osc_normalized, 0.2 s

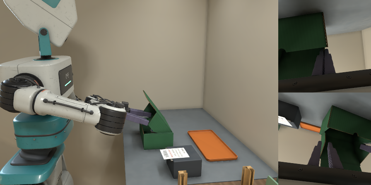R 471 35 142, 89 20 -41, -25 96 -8, 20. L 507 237 104, 97 5 -22, -5 100 -1, 2. Base. Camera 409 -970 542, 4 97 -25, 100 -4 -2

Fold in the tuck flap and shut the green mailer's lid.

[0.024, -0.069, 0.193, -0.157, 0.137, 0.221, 0.10, 0.000, 0.000, 0.000, 0.000, 0.000, 0.000, 0.94, 0.000, 0.000, 0.000]
